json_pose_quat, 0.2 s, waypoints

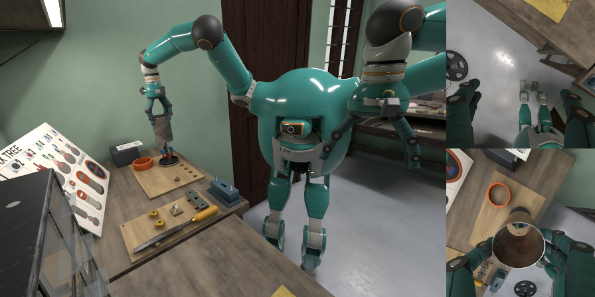R 266 -545 217, 0 0 -100, -100 2 0, 69, tips 0 -47 146, 12 39 147, -12 39 147. L 481 160 216, 0 0 -100, 0 -100 0, 126, tips 0 75 145, 12 -74 147, -12 -74 147. Base. Camera 939 65 415, -83 -40 -38, -41 91 -8
{"right": {"position": [0.266, -0.545, 0.217], "rotation": [0.000, 0.701, -0.713, 0.000], "gripper": 0.069, "thumb": [0.000, -0.047, 0.146], "index": [0.012, 0.039, 0.147], "middle": [-0.012, 0.039, 0.147]}, "left": {"position": [0.481, 0.160, 0.216], "rotation": [0.000, 1.000, 0.001, 0.000], "gripper": 0.126, "thumb": [0.000, 0.075, 0.145], "index": [0.012, -0.074, 0.147], "middle": [-0.012, -0.074, 0.147]}, "base": [0.000, 0.000, 0.000]}

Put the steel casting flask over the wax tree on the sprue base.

{"right": {"position": [0.265, -0.545, 0.199], "gripper": 0.054, "thumb": [0.000, -0.029, 0.144], "index": [0.012, 0.023, 0.144], "middle": [-0.012, 0.024, 0.145]}}
